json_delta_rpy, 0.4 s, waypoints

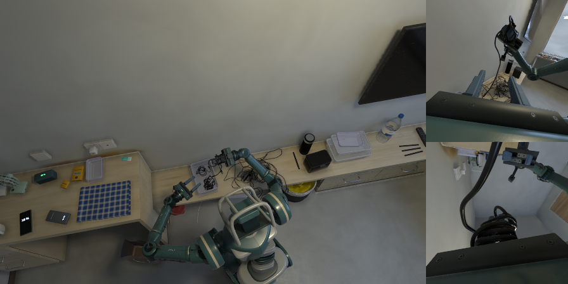R 485 -72 449, 15 96 25, -91 23 -33, 9. L 472 73 346, 17 -99 0, -99 -17 0, 50. Base. Camera -224 236 1998, 46 -21 -86, -51 -86 -7

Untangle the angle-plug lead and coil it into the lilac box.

{"right": {"position": {"x": 0.0, "y": 0.0, "z": -6.0}, "rotation": {"roll": 0.0, "pitch": -0.1, "yaw": 0.0}, "grip": 0.00}, "left": {"position": {"x": 0.0, "y": 0.0, "z": -6.0}, "rotation": {"roll": -0.1, "pitch": 0.0, "yaw": -0.2}}, "base": {"forward": -0.2, "left": 0.0, "turn_left": 0.0}}
